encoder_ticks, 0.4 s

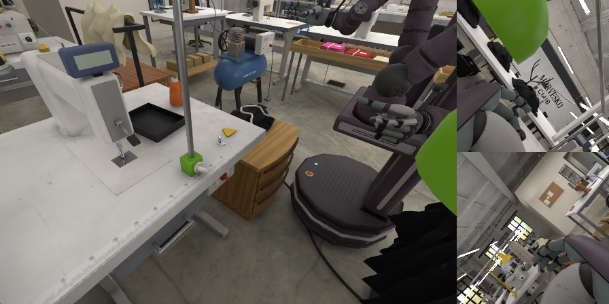R joints -47 10 1 133 33 -57 48, 520 96 1103, 55 83 5, 83 -55 11, 114, tips 15 -24 137, 21 109 141, 4 109 141, -13 110 136, -28 111 118. L joints 28 -35 -97 146 103 75 -84, 86 551 961, 91 39 13, 40 -91 -9, 82, tips 15 25 137, 15 -109 141, 6 -35 86, -9 -32 76, -22 -31 67. Torso joints 366. Camera 77 1134 1196, 45 -62 -64, -78 -62 4
1509,2160,2054,3557,2428,1404,2595,114,15,-24,137,21,109,141,4,109,141,-13,110,136,-28,111,118,2365,1648,944,3708,3220,2905,1097,82,15,25,137,15,-109,141,6,-35,86,-9,-32,76,-22,-31,67,366

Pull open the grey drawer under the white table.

1509,2161,2054,3556,2428,1405,2595,114,15,-24,137,21,109,141,4,109,141,-13,110,136,-28,111,118,2367,1679,969,3696,3233,2875,1113,64,15,11,139,15,-96,141,6,-35,80,-9,-32,70,-22,-32,62,366
